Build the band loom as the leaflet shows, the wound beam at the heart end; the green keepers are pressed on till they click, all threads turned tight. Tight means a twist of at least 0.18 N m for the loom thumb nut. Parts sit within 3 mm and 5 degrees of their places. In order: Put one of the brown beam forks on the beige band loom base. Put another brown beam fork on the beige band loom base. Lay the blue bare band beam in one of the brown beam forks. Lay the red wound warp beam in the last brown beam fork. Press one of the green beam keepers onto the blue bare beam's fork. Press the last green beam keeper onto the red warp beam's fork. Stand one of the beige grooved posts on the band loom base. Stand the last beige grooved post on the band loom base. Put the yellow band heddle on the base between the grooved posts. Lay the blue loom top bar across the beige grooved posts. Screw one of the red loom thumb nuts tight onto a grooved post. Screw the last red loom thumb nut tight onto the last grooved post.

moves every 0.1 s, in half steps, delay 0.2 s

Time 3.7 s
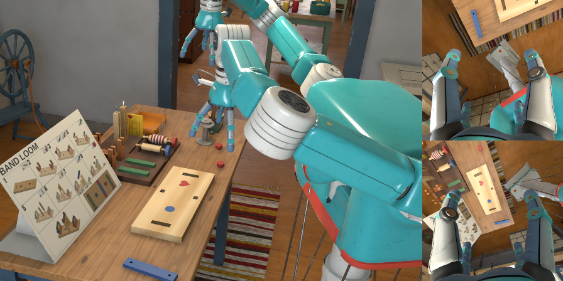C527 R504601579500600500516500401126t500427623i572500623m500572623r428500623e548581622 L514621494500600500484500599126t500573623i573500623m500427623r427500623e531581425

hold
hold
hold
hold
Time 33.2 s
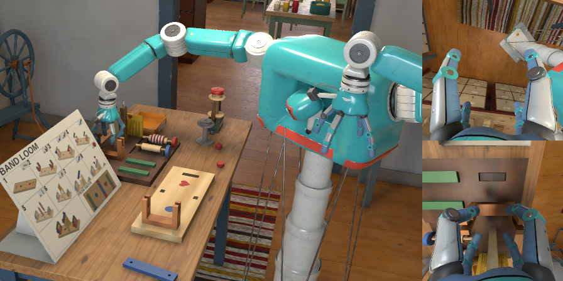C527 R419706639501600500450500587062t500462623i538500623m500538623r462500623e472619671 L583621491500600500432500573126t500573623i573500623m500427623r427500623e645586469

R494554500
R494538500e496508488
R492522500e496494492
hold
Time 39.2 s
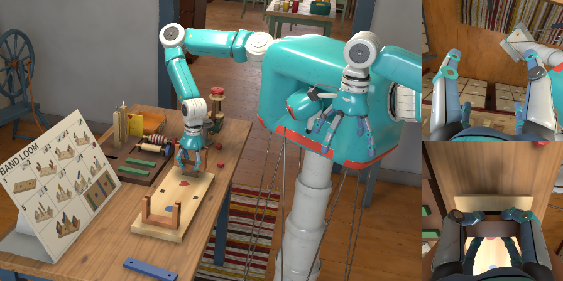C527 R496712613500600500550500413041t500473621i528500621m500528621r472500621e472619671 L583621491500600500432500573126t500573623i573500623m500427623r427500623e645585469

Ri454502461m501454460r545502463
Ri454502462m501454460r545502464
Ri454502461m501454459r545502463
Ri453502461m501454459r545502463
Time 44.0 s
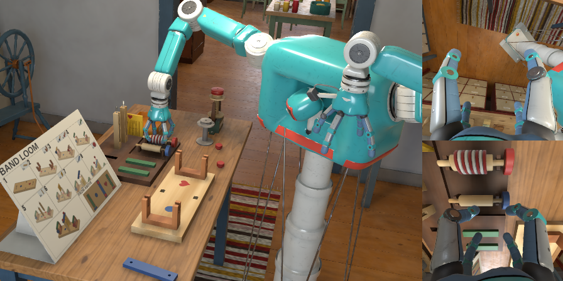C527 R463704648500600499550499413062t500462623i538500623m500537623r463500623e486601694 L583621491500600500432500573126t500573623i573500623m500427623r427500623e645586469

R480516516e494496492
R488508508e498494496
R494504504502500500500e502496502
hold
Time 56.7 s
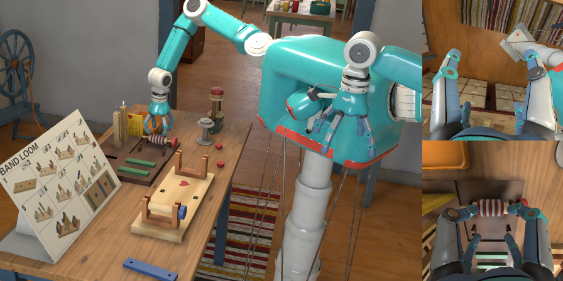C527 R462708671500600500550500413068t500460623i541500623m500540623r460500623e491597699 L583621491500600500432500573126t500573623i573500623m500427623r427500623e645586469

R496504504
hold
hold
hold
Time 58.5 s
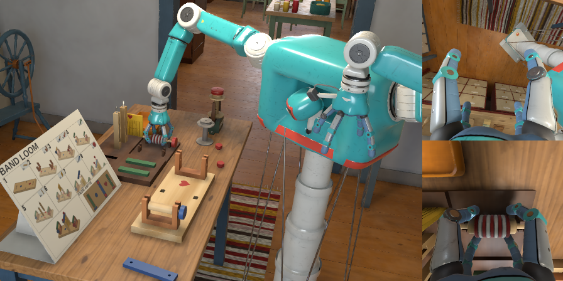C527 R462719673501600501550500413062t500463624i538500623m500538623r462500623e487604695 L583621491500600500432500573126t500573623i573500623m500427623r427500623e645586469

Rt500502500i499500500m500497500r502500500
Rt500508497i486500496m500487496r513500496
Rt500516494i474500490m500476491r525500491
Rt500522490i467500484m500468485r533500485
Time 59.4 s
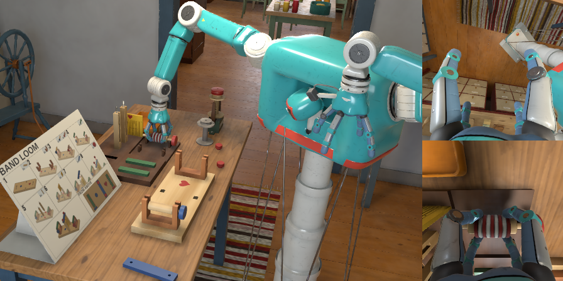C527 R462717673501600501550500413049t500469622i531500622m500532622r468500622e488602696 L582621491500600500432500573126t500573623i573500623m500427623r427500623e645586469

R535458429
R540462421
R542462421
R542462421
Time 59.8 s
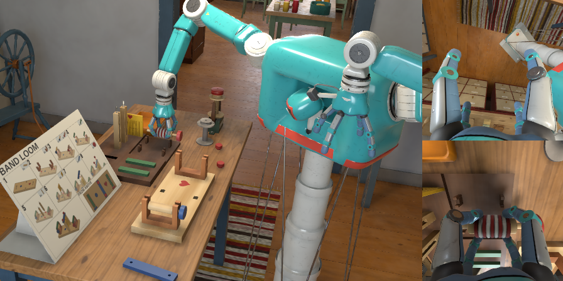C527 R468707663501600501550500413049t500469622i531500622m500532622r468500622e491597698 L583621491500600500432500573126t500573623i573500623m500427623r427500623e645586469

R542460421
R542460421
R542464419498502500500e471506467
R544472417
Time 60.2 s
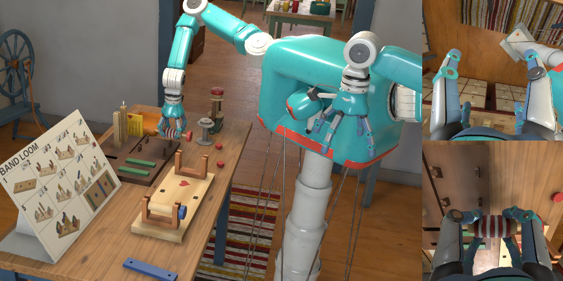C527 R478698645501600501550500414049t500469622i531500622m500532622r468500622e490596697 L583621491500600500432500573126t500573623i573500623m500427623r427500623e645586469

R544482417
R544498419
R540508425500500500500
R529512441
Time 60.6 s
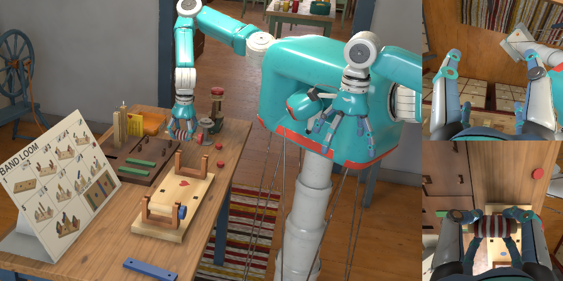C527 R488691627500600500550500413049t500469622i531500622m500532622r468500622e483599689 L583621491500600500432500573126t500573623i573500623m500427623r427500623e645586469

R517514462
R506516484
R498516498
R496514502
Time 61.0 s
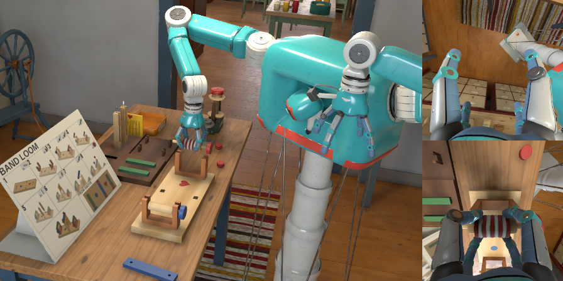C527 R495693614500600500550500413049t500469622i531500622m500532622r468500622e474605676 L582621491500600500432500573126t500573623i573500623m500427623r427500623e645586469

R496512500
R496508500
R496506500
hold
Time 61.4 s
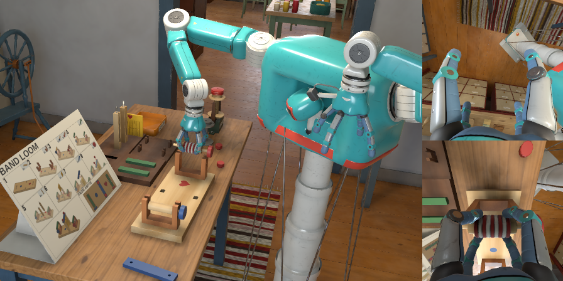C527 R496695614500600500549500413049t500469622i531500622m500532622r468500622e474607675 L583621491500600500432500573126t500573623i573500623m500427623r427500623e645586469

hold
hold
R500506500500500498500
R502512500498500496500
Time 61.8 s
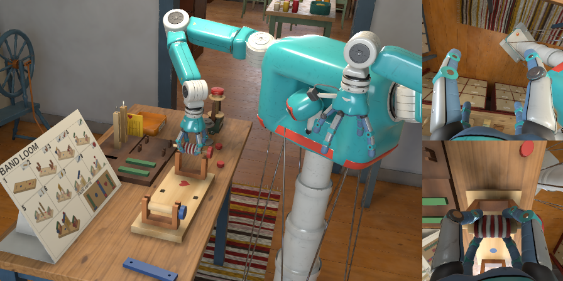C527 R496696613500600500550500413049t500469622i531500622m500532622r468500622e473607675 L583621491500600500432500573126t500573623i573500623m500427623r427500623e645586469

R500516500
R498516500500500498500
R496514500
R496514500
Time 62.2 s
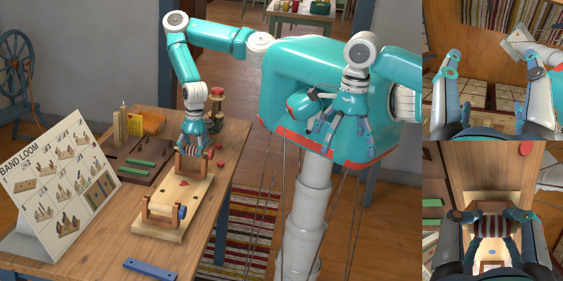C527 R497698613502600499550499413049t500469622i531500622m500532622r468500622e473608675 L583621491500600500432500573126t500573623i573500623m500427623r427500623e645586469

R496514500
R496514500
hold
hold
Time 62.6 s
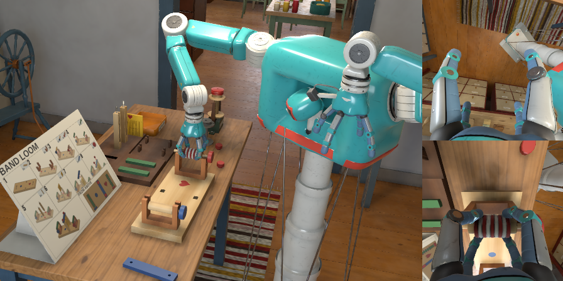C527 R496701613502600500550499413049t500469622i531500622m500532622r468500622e473610674 L583621491500600500432500573126t500573623i573500623m500427623r427500623e645586469

hold
R496520502
R496536502
R498538500
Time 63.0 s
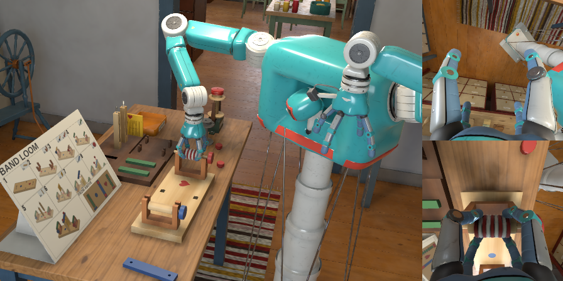C527 R496702613502600499550499413049t500469622i531500622m500532622r468500622e473611673 L583621491500600500432500573126t500573623i573500623m500427623r427500623e645586469

R498528500
R496516500
hold
hold
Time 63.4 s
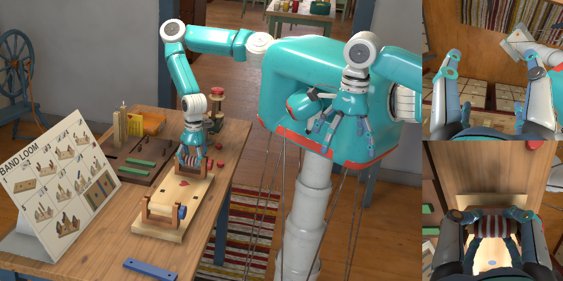C527 R497708613502600500550499413049t500469622i531500622m500532622r468500622e472615671 L583621491500600500432500573126t500573623i573500623m500427623r427500623e645586469

Rt500520492r530500486
Rt500515495i476500490m500477491r523500491
Rt500505499i491500498m500492498r508500498
Rt500499500i501500500m500501500r499500500
Rt500498500i502500500m500502500r498500500
Rt500497500i503500500m500503500r497500500
Rt500497500i503500500m500503500r497500500
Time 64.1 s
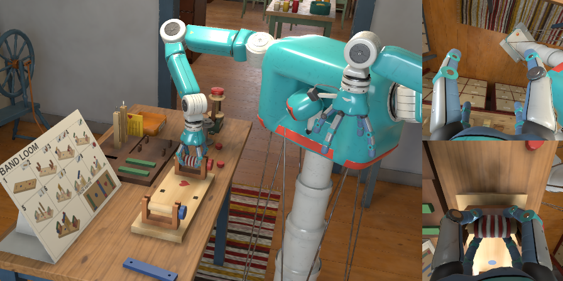C527 R497708613502600500549499413052t500468622i532500623m500533622r467500622e472615671 L583621491500600500432500573126t500573623i573500623m500427623r427500623e645586469

Rt500493500i507500500m500506500r494500500
hold
Rt500496501r496500501
Rm500502501
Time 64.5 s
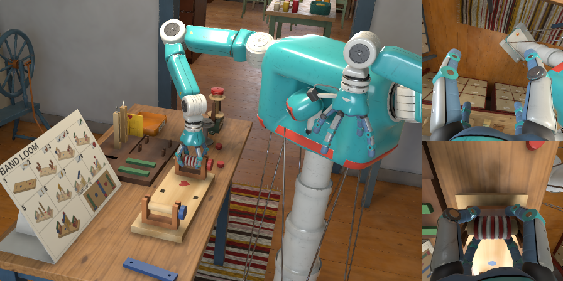C527 R496709613502600500550499413062t500462622i538500623m500538623r462500622e472616671 L583621491500600500432500573126t500573623i573500623m500427623r427500623e645586469

R496500500
R496488500
R496474500500502500500
R490454500500508498500
R478438502500516498500e504454506
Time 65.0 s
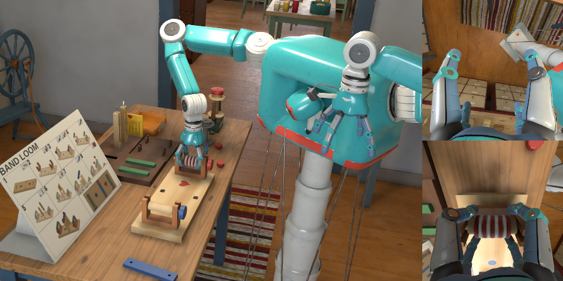C527 R496707613502600500550499413068t500460623i541500623m500541623r459500623e472615672 L583621491500600500432500573126t500573623i573500623m500427623r427500623e645586469

R456446501500536500500
R432462501500558500500
R420476500500566500500
R420484498500566500500
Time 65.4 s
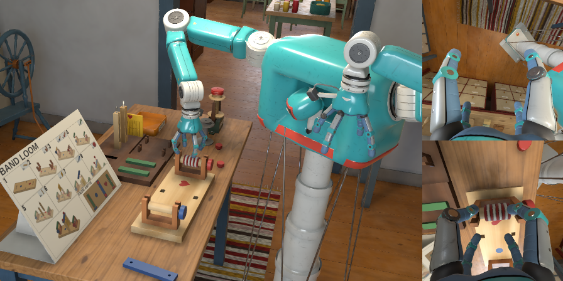C527 R492696613502600499536499407068t500460623i541500623m500541623r459500623e474606676 L583621491500600500432500573126t500573623i573500623m500427623r427500623e645585469

R422492498500568500500
R422500498500568500500
R420518500500566500500
R420534500500566500500
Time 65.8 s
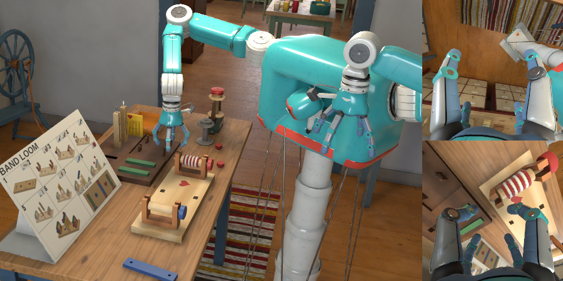C527 R475691613501600499486499401068t500460623i541500623m500541623r459500623e475604678 L583621491500600500432500573126t500573623i573500623m500427623r427500623e645585469

R420546498500566500500e483522464
R422552498500566500500e481528458
R426556498500562500500e483532460
R436560501500554500500
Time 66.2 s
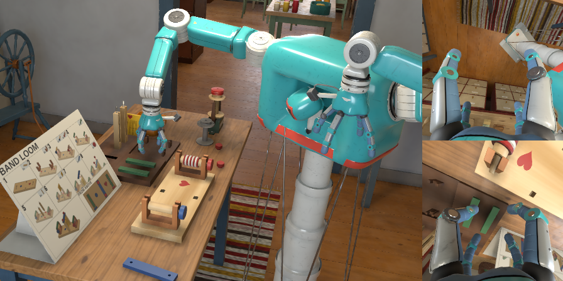C527 R461696613500600499444500417068t500460623i541500623m500541623r459500623e473608674 L583621491500600500432500573126t500573623i573500623m500427623r427500623e645586469

R460556501500532500500
R484544500500512500500
R494528500
R496516500
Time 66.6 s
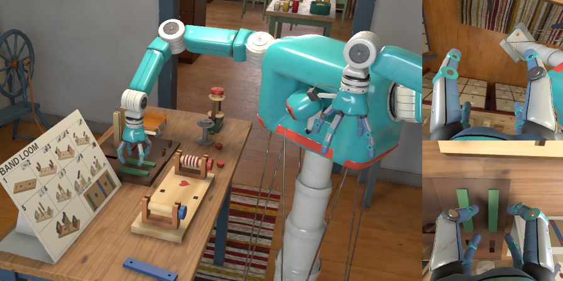C527 R447708613500600500415500448068t500460623i541500623m500541623r459500623e470616667 L582621491500600500432500573126t500573623i573500623m500427623r427500623e645586469

hold
hold
hold
Rt500505500i492500501m500491500r509500500
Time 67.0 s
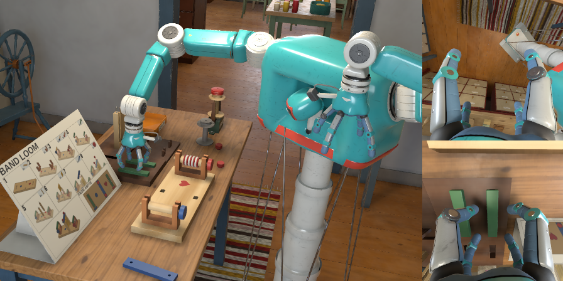C527 R446713613500600500413500450068t500460623i541500623m500541623r459500623e470618666 L583621491500600500432500573126t500573623i573500623m500427623r427500623e645585469

Ri490500501m500490500r510500500
Rt500505500i495500500m500495500r505500500
Rt500506500i495500500m500495500r505500500
Rt500503499i496500499m500496499r504500499
Rt500510497i485500495m500485495r515500495
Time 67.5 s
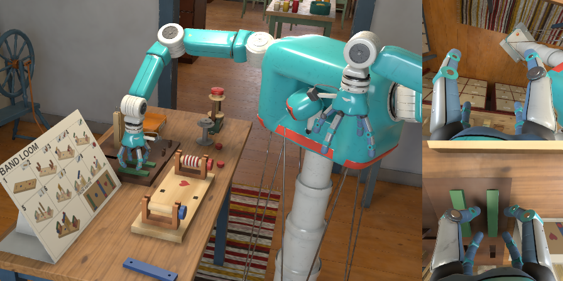C527 R446713613500600500414500450056t500464623i534500624m500534624r466500624e470618666 L583621491500600500432500573126t500573623i573500623m500427623r427500623e645585469

Rt500504499i495500499m500494499r505500499
Rt500510498i487500496m500487496r513500496
Rt500497501i506500502m500507502r494500502
Rt500496502m500507502r493500502
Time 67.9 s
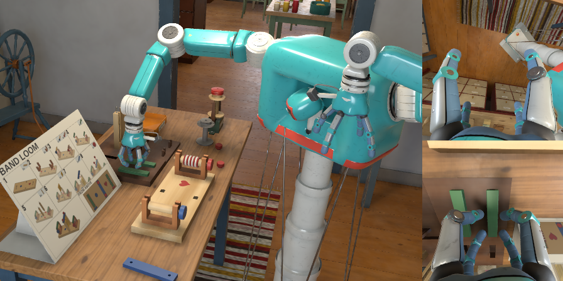C527 R446713613500600500414500450039t500472622i524500621m500524621r476500621e470618666 L583621491500600500432500573126t500573623i573500623m500427623r427500623e645585469

hold
hold
hold
R494522500
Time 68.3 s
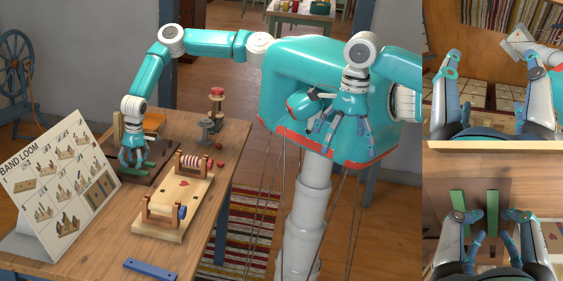C527 R446713613500600500414500450046t500470623i529500622m500529623r471500623e470618666 L583621491500600500432500573126t500573623i573500623m500427623r427500623e645585469

R492540500
R494546500502498498500
R494538500
R496524500500500500500
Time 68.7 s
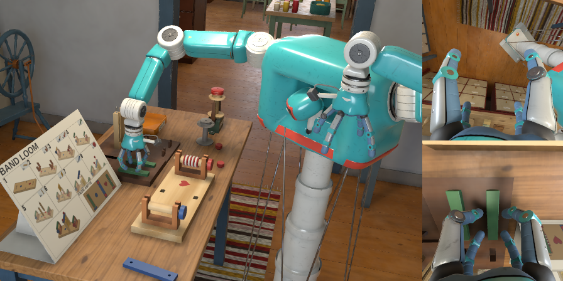C527 R446717613500600500414500450047t500469624i530500623m500530623r469500623e470620665 L583621491500600500432500573126t500573623i573500623m500427623r427500623e645585469

hold
Rm500501500
hold
Rt500505499i497500500m500496500r504500500
